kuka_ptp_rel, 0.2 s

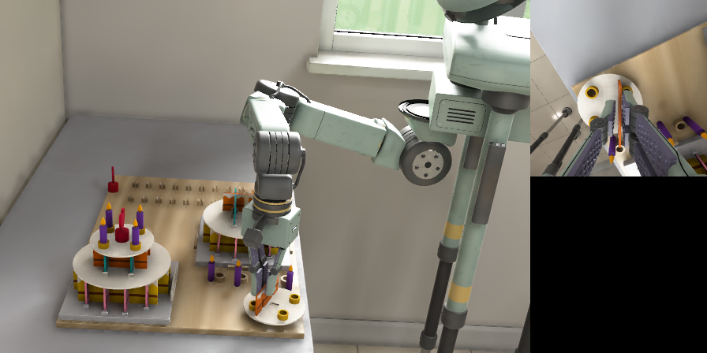R joints -15 107 -83 90 -73 97 30, 481 474 879, 0 0 -100, 97 -23 0, 8. Torso joints 545. Camera 336 1499 1570, 14 -89 -43, -98 -19 7

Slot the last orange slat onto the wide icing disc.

PTP_REL {A1 -0.11, A2 0.00, A3 -0.03, A4 -0.13, A5 0.03, A6 0.06, A7 -0.06}
GRIP(0.2)
